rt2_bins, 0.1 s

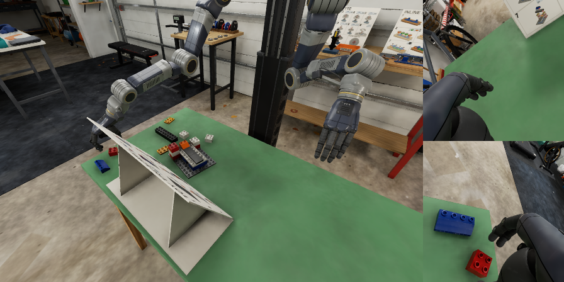R 657 -306 45, 0 0 -100, 86 -51 0, 60, tips 15 9 124, 24 84 125, 6 84 125, -10 40 66, -22 39 60. L 289 371 165, 0 0 -100, -99 -11 0, 96, tips 15 12 123, 21 -106 124, 4 -106 125, -13 -107 122, -28 -104 102. Base. Camera 855 416 563, -58 -51 -63, -65 76 -2

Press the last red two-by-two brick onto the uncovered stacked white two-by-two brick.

0 128 128 128 128 128 128 97 128 128 128 128 128 128 128 128 128 128 128 128 128 128 128 128 128 128 128 128 128 0 128 128 128 128 128 128 128 128 128 128 128 128 128 128 128 128 128 128
